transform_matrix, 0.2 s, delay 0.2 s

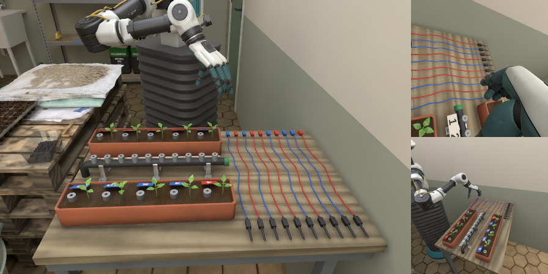R 445 -396 268, 0 0 -100, 100 0 0, 92, tips 15 -12 123, 19 106 124, 4 85 123, -13 91 122, -28 98 105. Base. Camera 881 -1055 586, -49 69 -53, 81 58 1
matrix: -0.001 1.000 0.000 0.445 1.000 0.001 0.002 -0.396 0.002 0.000 -1.000 0.268; gripper: 0.092; thumb: 0.015 -0.012 0.123; index: 0.019 0.106 0.124; middle: 0.004 0.085 0.123; ring: -0.013 0.091 0.122; little: -0.028 0.098 0.105
base: 0.000 0.000 0.000

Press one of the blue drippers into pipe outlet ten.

gripper: 0.072; index: 0.016 0.106 0.124; middle: 0.006 0.043 0.079; ring: -0.010 0.039 0.070; little: -0.021 0.039 0.061
